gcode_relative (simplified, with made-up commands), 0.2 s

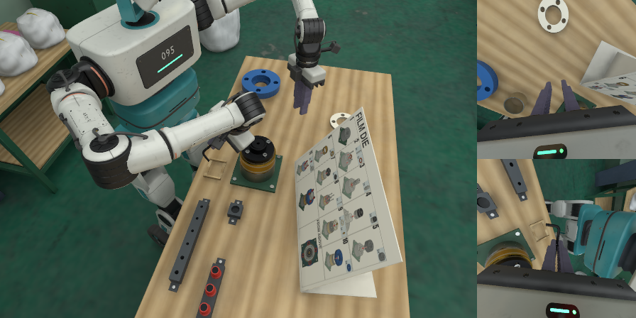R 322 -49 152, -53 6 -85, -84 9 53, 6. L 460 239 145, 5 -4 -100, 87 -48 6, 26. Base. Camera 734 -472 824, -37 49 -79, 82 58 -3

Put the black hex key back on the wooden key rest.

T1 G91 G1 X-6.3 Y0.5 Z-18.1 A-0.7 B-6.2 C5.6 S0.0
T2 G91 G1 X13.9 Y29.3 Z-12.0 A1.1 B1.9 C0.0 S26.2
